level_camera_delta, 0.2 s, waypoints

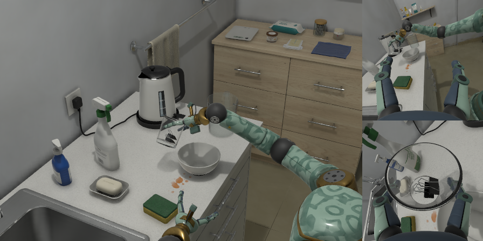R -43 805 1230, -82 50 29, 56 57 60, 69, tips 0 -39 97, 0 41 97. L 27 748 799, 39 7 92, 85 36 -39, 83, tips 0 50 96, 0 -49 97. Camera 967, -1 53 85, 100 2 0

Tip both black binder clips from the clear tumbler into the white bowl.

R509500487489502509486t500534494i500450486 L500500500500500500500
